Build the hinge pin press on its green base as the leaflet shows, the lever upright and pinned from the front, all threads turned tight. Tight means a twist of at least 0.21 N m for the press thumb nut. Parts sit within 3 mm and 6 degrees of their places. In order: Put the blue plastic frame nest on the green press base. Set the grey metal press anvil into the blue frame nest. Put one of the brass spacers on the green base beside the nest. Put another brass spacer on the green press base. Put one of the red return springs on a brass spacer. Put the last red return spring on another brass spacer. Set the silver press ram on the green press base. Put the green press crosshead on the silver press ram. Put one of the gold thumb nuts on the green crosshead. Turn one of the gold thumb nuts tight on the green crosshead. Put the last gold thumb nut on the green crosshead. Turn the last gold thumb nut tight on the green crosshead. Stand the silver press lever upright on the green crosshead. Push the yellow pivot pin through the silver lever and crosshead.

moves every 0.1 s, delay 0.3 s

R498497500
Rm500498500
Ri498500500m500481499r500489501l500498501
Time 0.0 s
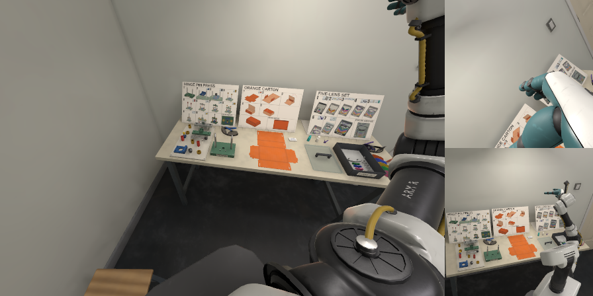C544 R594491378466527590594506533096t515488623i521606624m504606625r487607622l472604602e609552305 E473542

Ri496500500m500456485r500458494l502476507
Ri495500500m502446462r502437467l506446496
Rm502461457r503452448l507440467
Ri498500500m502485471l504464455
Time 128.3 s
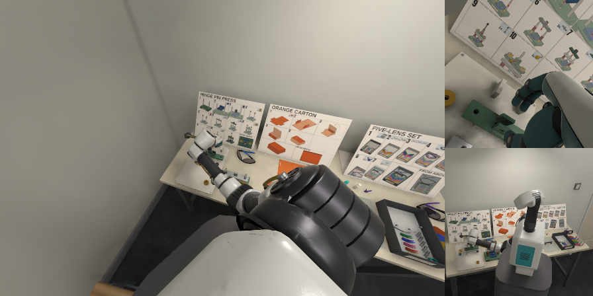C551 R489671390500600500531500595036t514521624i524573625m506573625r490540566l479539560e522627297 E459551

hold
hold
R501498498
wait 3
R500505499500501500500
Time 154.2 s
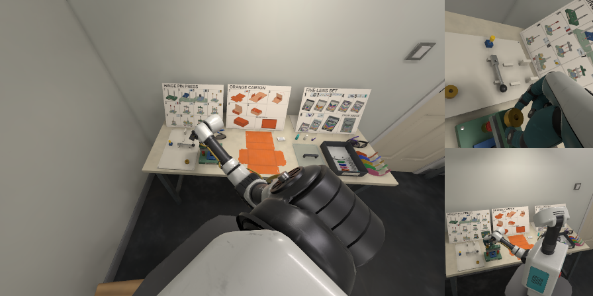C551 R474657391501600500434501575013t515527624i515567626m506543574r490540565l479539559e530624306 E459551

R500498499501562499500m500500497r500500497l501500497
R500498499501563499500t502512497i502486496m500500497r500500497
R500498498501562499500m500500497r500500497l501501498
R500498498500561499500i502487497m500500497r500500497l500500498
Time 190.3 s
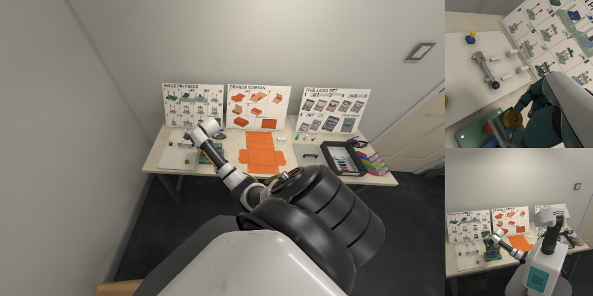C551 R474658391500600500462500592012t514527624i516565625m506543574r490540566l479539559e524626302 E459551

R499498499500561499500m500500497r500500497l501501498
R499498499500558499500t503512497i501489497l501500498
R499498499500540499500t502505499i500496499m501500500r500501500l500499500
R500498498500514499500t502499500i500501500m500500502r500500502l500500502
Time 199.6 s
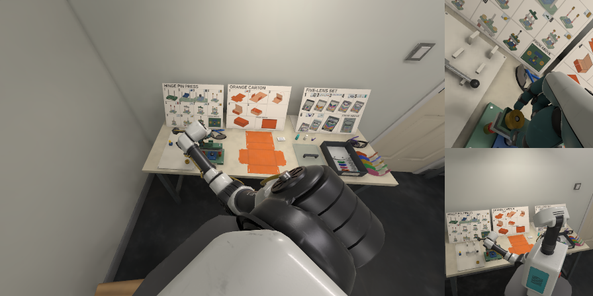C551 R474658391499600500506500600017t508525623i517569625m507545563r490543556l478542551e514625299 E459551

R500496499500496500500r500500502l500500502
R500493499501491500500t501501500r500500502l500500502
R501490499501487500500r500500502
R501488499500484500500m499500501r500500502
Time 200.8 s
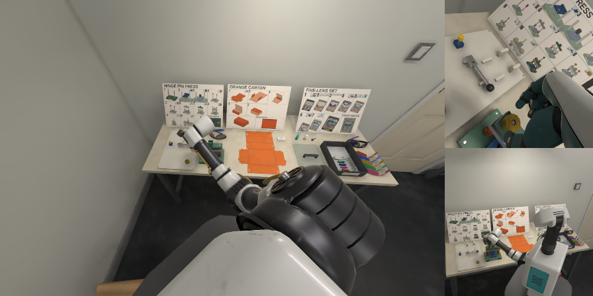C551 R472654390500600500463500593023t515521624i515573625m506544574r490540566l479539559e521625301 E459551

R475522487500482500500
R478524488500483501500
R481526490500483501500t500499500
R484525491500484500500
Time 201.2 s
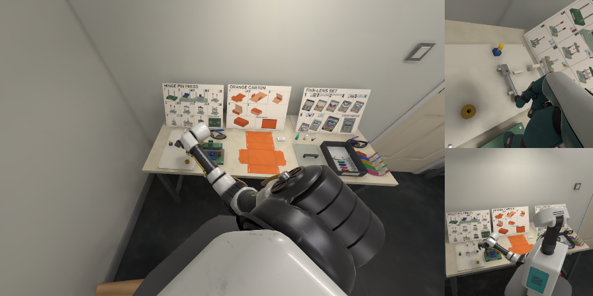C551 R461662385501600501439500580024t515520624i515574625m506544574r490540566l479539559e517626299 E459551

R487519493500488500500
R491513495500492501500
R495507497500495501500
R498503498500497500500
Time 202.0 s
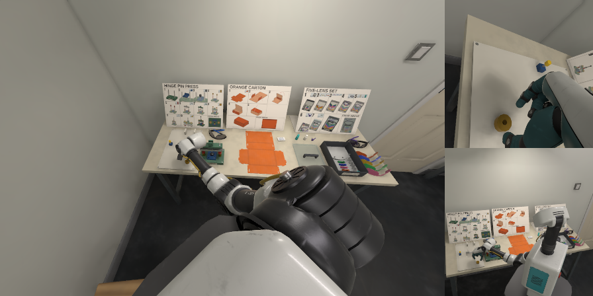C551 R450678379500600500417500555026t515519624i515574625m506544574r490540566l479539559e512624300 E459551

R500504499501504500500
R500508498500507500500
R499510499500508500500
R499511499500506500500
R499511499501503500500
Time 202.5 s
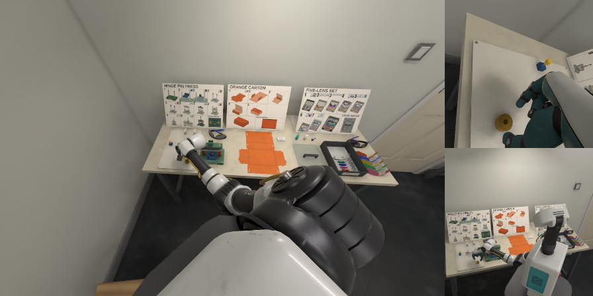C551 R450679380500600500418500557026t515519624i515574625m506544574r490540566l479539559e511624299 E459551

R500509499
R500506498
hold
R500499499500501500500
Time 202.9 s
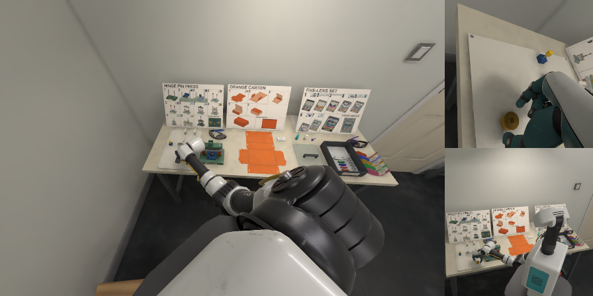C551 R450685380500600500423500564026t515519624i515574625m506544574r490540566l479539559e510624298 E459551

hold
R500498499500500500500t500505500i500496500
hold
Rt500505500i500496500
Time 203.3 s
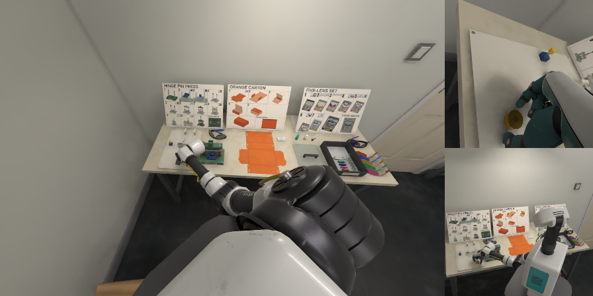C551 R450687380500600500423500564026t515519624i515574625m506544574r490540566l479539559e510624298 E459551

Rt500504500i500496500
Rt500504500i500496500
Rt500504500i500496500
Rt500504500i500496500
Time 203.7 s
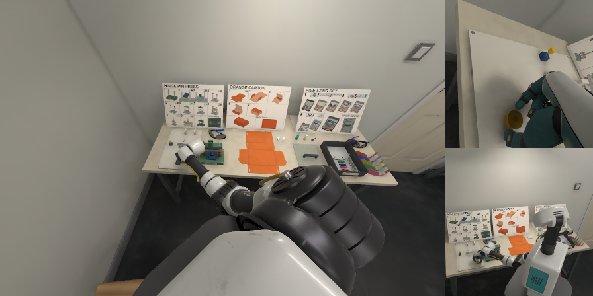C551 R450686380500600500423500564019t515523624i515571625m506544574r490540566l479539559e510624298 E459551

Rt500502500i500496500
Rt500503499i500497499
Rt500508498i500493498m500500498r500501498l500500499
Rt501514496i501488496m501500497r500500497l500500497
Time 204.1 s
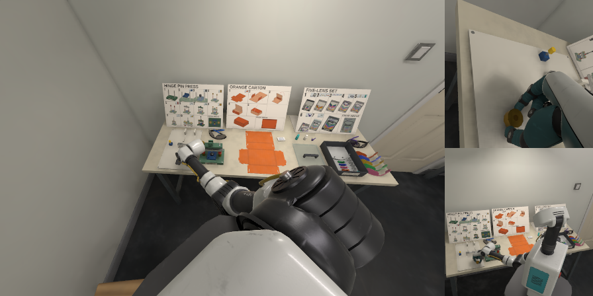C551 R450686380500600500423500564013t515527625i516567626m506544574r490540566l479539559e510624298 E459551

Rt501514496i502487496m501500497r500500497l501500497
Rt501514496i502487496m500500497r500500497
Rm500500497r500500497l501501498
Rm500500497r500500497l500500498
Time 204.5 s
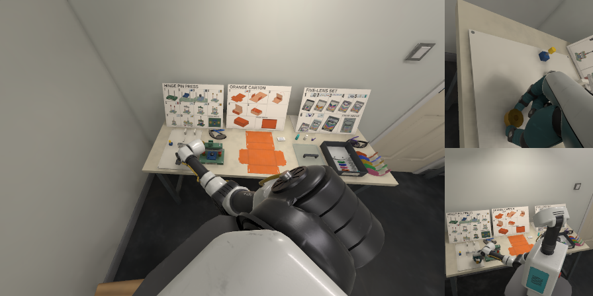C551 R450687380500600500423500564011t515529624i515566625m506544572r490540564l479539557e510624298 E459551

Rm500500497r500500497l500500498
Rt502513497m500500497r500501497l500500498
R500497499
R500489499m500500497r500501498l500501498
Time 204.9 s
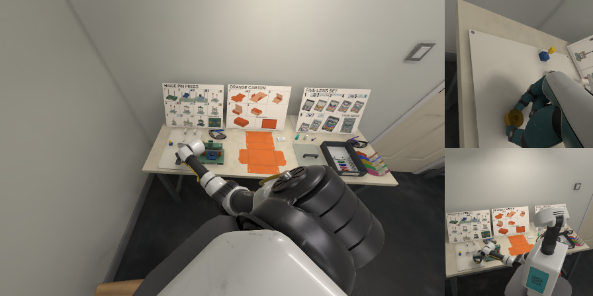C551 R450687380500600500423500564011t514529624i516565625m507544568r490540560l479540555e510624298 E459551

R502478499
R508465500500501500500
R514455501500502500500t503514496m500501499r499501499l500501499
R519448502500503500500
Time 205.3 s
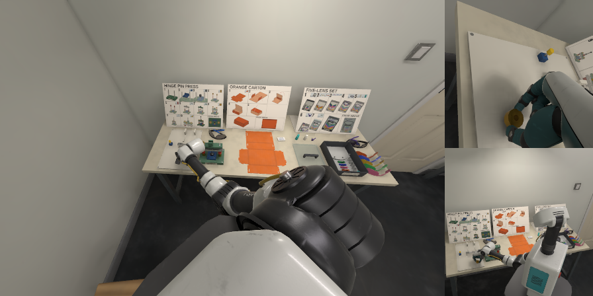C551 R450684380500600500423500564011t514529624i516565625m507544564r490541557l479540552e510624298 E459551

R521447503500503500500
R525447504500503500500r500502499
R529450505500503500500
R536457506499503500500
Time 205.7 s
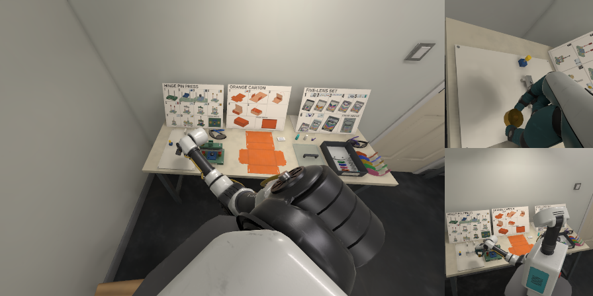C551 R456666381500600501426499567011t515529624i515565625m507545563r490542556l478541551e515626298 E459551

R543467507499503500500
R549483508499503500500
R552495509500503500500
R550504508500503500500
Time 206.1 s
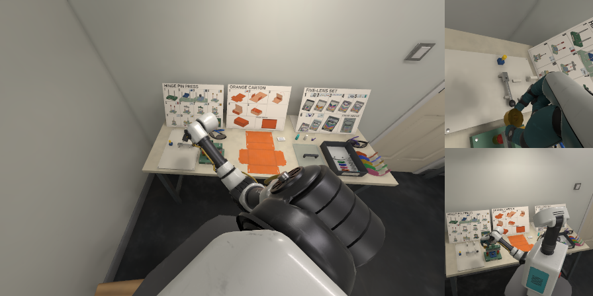C551 R469647383499600501429499570011t516529624i515565625m507545563r490543556l478542551e525625303 E459551

R547507508
R536511506500502500500
R525514504
R512513501
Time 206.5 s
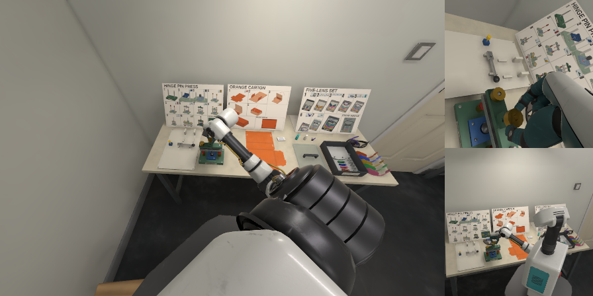C551 R490646387500600501432499573011t516529624i515565625m507545563r490543556l478542551e550621308 E459551

R504509500
R500505499
R499501499
hold
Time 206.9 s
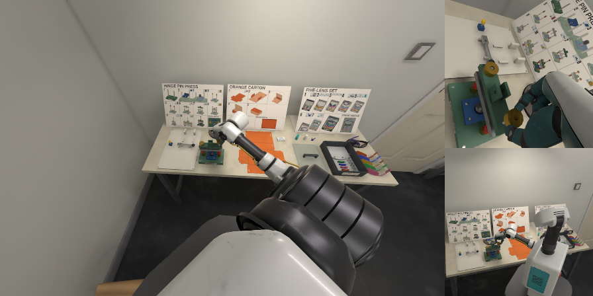C551 R499652389499600501433499574011t516529624i515565625m507545563r490543556l478542551e564617309 E459551

hold
R499498500
R499499500500501499500
R499500500
R499502500
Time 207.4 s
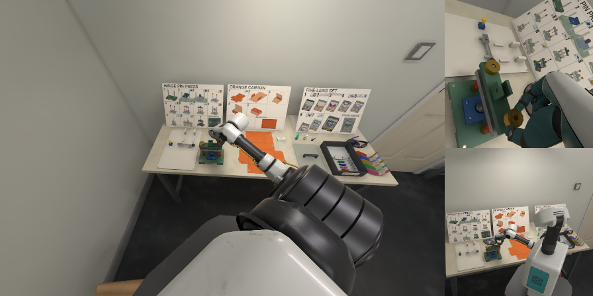C551 R499653389500600501433499574011t516529624i515565625m507545563r490543556l478542551e564617308 E459551

R499503500t501514496
R500504499
R500503499
R500504499
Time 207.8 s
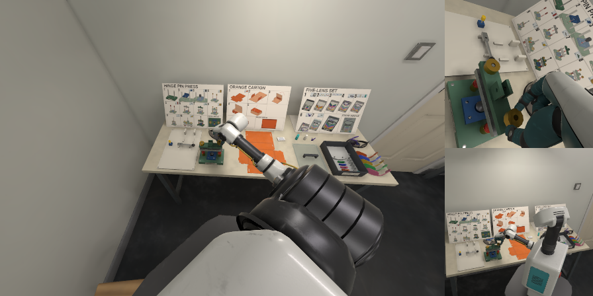C551 R499654390500600501433500575011t516529624i515565625m507545563r490543556l478542551e562618308 E459551

R499503499
hold
hold
R500499499500521500500
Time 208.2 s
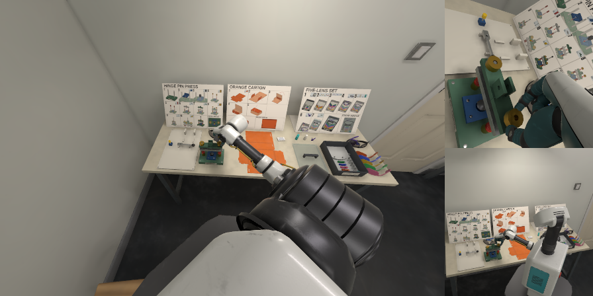C551 R499656390500600501433500575011t515529624i515565625m507545563r490543556l478542551e562618307 E459551

R500498499500541500500
R499498499500554499500
R499499500500559499500
R499498499500561499500
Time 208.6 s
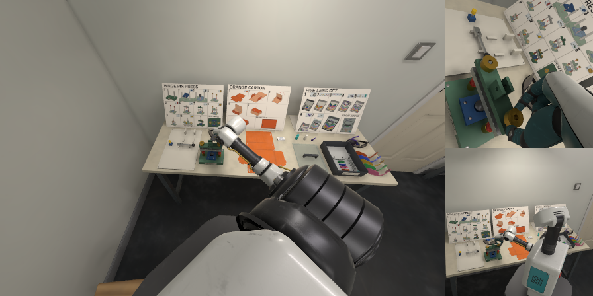C551 R499656390500600500449500586011t515529624i516565625m507545563r490543556l478542551e559620306 E459551

R499498499500562499500
R499498499500562498500
R499498499500562498500t502513496i501488497
R500498499501546499500t501506499i500494499
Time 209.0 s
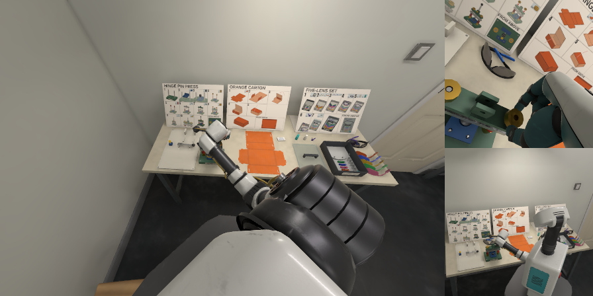C551 R499656390500600499529501596011t514529624i516565625m507545563r490543556l478542551e537627300 E459551

Rt501500500i501500500
R501498499500490500500t501498500i501502500
R501498499500462500500t501497500i500503500
R502498499500446500500
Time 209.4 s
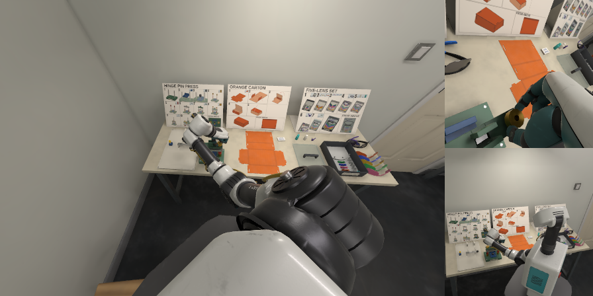C551 R500656390500600500585500552012t513529624i515566625m507545563r490543556l478542551e517622306 E459551

R501498499500440500500i500501500
R500498500500439500500t500499500i500499500m500500501
R499498500500438501500t500498500i499500500m500499505r500499502l500499501
R498498500500440501500i499500500
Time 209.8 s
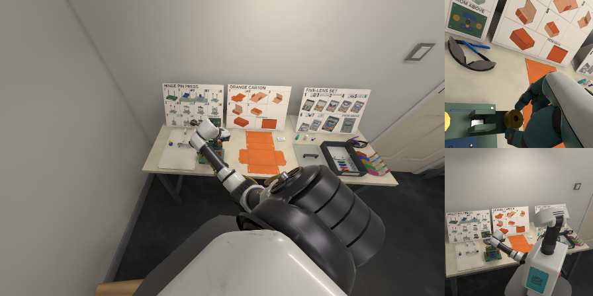C551 R500656390500600499546501589017t514525624i515569625m507545563r490543556l478542551e526626301 E459551

R498497499500442501500i500501500m500499504l500499501
R498497499500454502500t501502500i501500500m500500507r500498509l501498508
R499497499500476502500t501507499i501495499m500500505r500498508l501499507
R499498499500501501500t501505500i500496500m499500504r500499506l501500505
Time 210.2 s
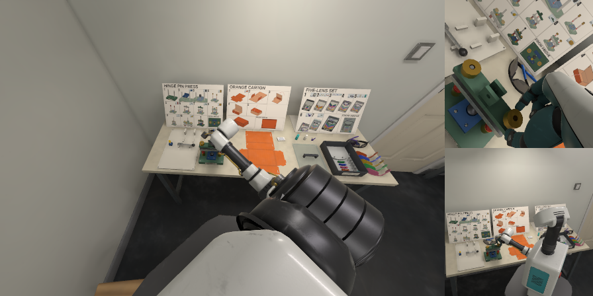C551 R499657390502600499462501592018t514524624i515569625m507544568r490542557l478541552e550625302 E459551

R499498499500527500500t500499500
R499499499500546500500t501502499i500501500m500500501
R499499499501557500500t501508498i501495498m500500499r500500498l500500499
R499499499501560500500t501515497i501488497m500500497r500500497l500500497
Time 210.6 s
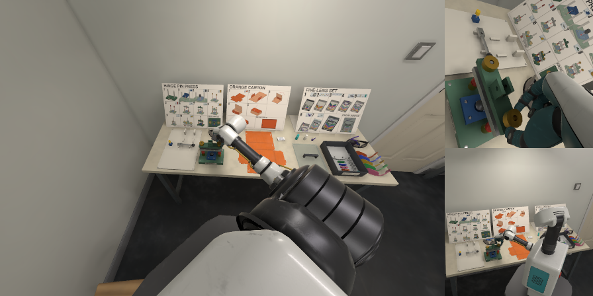C551 R499656390501600500442501581014t515526624i516566625m506543573r490540566l479539559e559619307 E459551

R499499499500562499500i501488497r500500497
R499498499500562499500m500500497r500500497l501501498
R499499499500562499500t503514496m500500497r500500497l501501498
R499499499500556498500t502510498i501492498m500500498r500500498
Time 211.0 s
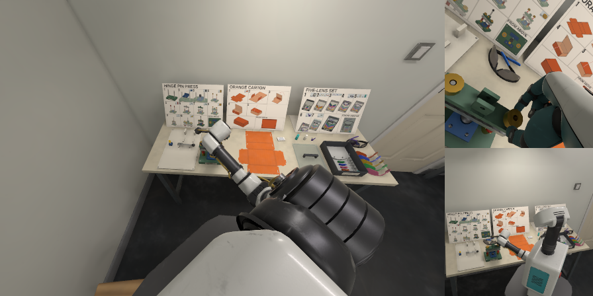C551 R500656390499600499518501598011t514528624i516565625m506543572r490540563l479539557e540627300 E459551

R499498499500534498500t501503499i500498499m500500501r500500501l500499500
R499498500500506499500t500499500i500501500m500500502l500499501
R500498500500476500500t501497500i500503500
R501498499500454500500i500502500r500500501l500500501
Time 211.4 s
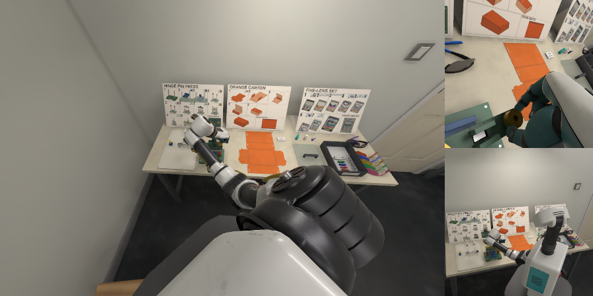C551 R500656390500600500584500555011t513528624i516565625m506544569r490540561l479540555e519623305 E459551

R501498498500443500500i500501500
R501498499500439500500
R500498500500438501500i500499500
R499498500500439501500
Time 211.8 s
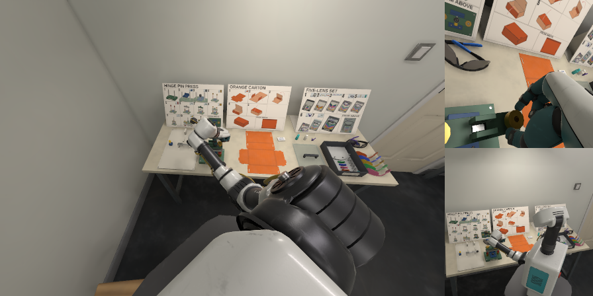C551 R500657390500600499555501583016t514525624i516568625m506544571r490540562l479539556e523625302 E459551

R498498499500442501500t500499500i500501500m500500502r500500501l500500501
R498498499500445501500t501500500i499499500m500500504r500500503l500500503
R499497499500465502500t501500500i499498500
R499497499500488502500
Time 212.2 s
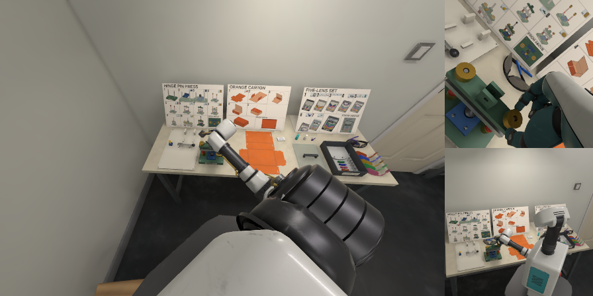C551 R499657390501600499471501596016t514525624i516568625m506543571r490540563l479539556e547626301 E459551

R499499499500516501500t500502500i500501500
R499499499500538500500t501507499i501496499m500500499r500500499l500500499
R499499499500552500500t500502500i500499500m500501500r500500501l501500500
R499498499500559500500t501506499i501494499m500500498r500500499l501500499
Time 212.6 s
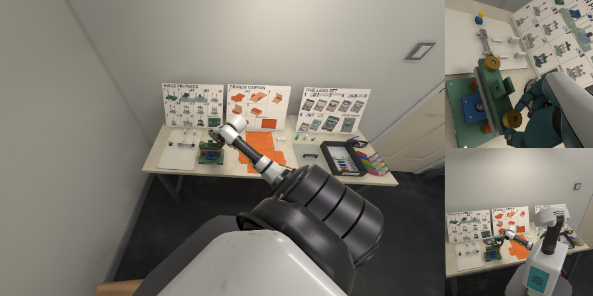C551 R499656390500600500437500578015t515525624i515567625m506543574r490540566l478539559e560619307 E459551

R499498499500562499500t503511497i502489497m500500497r500500497l500500497
R499499499500562498500t502513497i501488497m500500497l500500497
R499499499500562498500i501488497m500500497r500500497
R498498499501563499500i501490497l501500498
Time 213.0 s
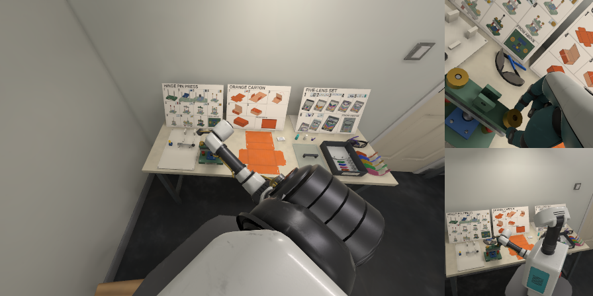C551 R499656390499600499507501600012t514527624i516565625m506544573r490540565l479539558e544627300 E459551

R499498499501546499500t502506499i501495499l500500499
Rt501500500i501500500m500500502r500500501l500500501
R500498499500490499500t501497500i500502500m500500502
R500498500500463500500t502498500
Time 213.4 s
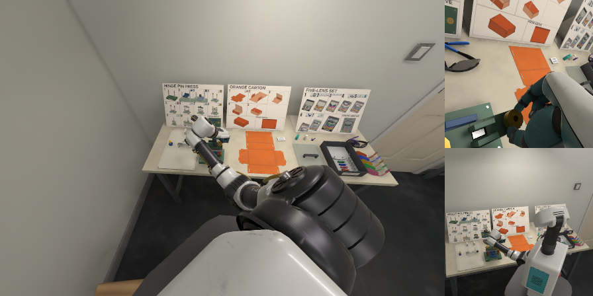C551 R500657390499600500581501559011t512528624i516564625m506544569r491540561l479540555e520624304 E459551

R500498499500447500500
R500498499500440500500
R500498499500439500500
R500498499500437500500r500500501
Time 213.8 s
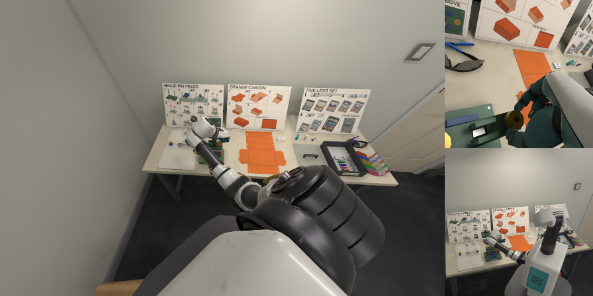C551 R500657390500600500563500577015t514525624i516566625m507544571r491540562l479540556e521624303 E459551

R499498499500439501500i500501500
R499498500500443501500
R498497499500454501500t501501500i499501500m500500503r499500503l500500503
R498497499500476501500t501506499i500496499m500500502r499500502l500500502
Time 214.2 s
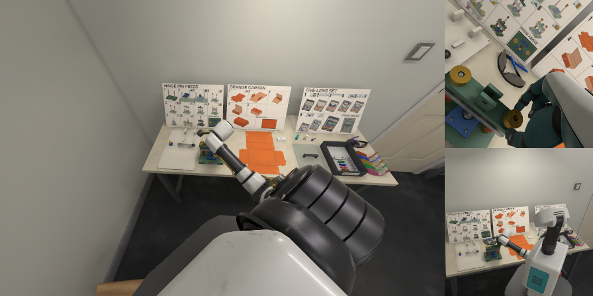C551 R500657390501600500481501598015t514525624i516566625m507544571r491540563l479540556e544627300 E459551

R499498499500494501500t501501501i499500501m500500502r500500502l500500502
Rt501498501i500498501
Rt501503500i500499500
Rt501512498i501491498m500500498r500501498l501500498
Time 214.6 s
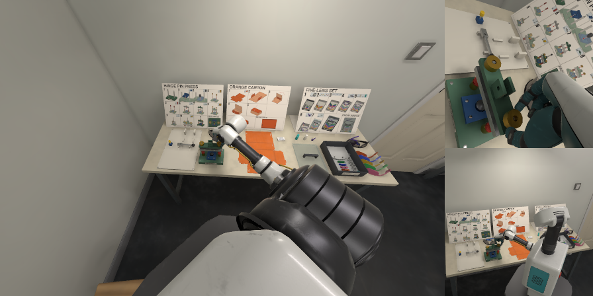C551 R499656390501600500435501576013t515527624i516566624m507544573r490540565l478539559e560619307 E459551

Rt501517496i502486496m500500497r500500497
Rm500500497r500500497l501500497
Rm500500497r500500497
Rt500513497i501490497m500500497r500500497l500500498
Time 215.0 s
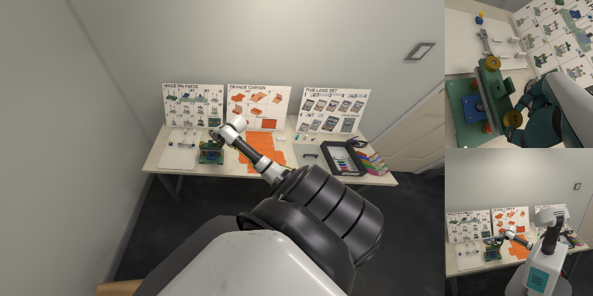C551 R499656390501600500435500576011t515528625i515565625m507544573r490540565l479539558e561619307 E459551

R498499500t500511497i501491498m500500497r500500497l500500498
Rt500510497i501492498m500500497r500500497l500500498
Rt500508498i501494499m500500497r500500497l500501498
Rt500507498i500496499m500500497r500501498l500501498
